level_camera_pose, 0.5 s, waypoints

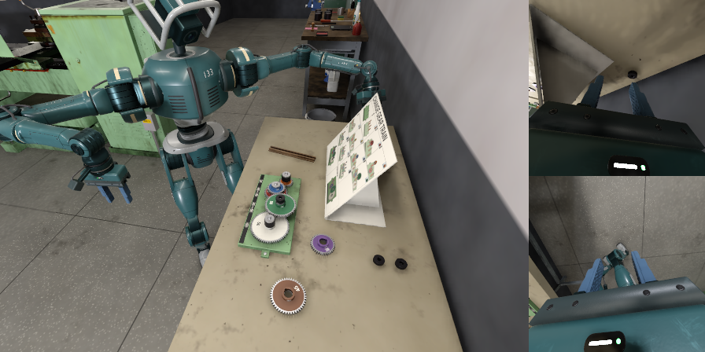R -469 576 566, 0 100 0, -100 0 9, 50. L 447 572 999, 10 84 -53, 96 5 26, 46. Base. Camera 687, -2 66 75, 100 3 0
R383644391500600500400500509050 L612643500510584447596505526046 B500500500

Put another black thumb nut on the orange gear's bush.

L629658485512583445598500520046
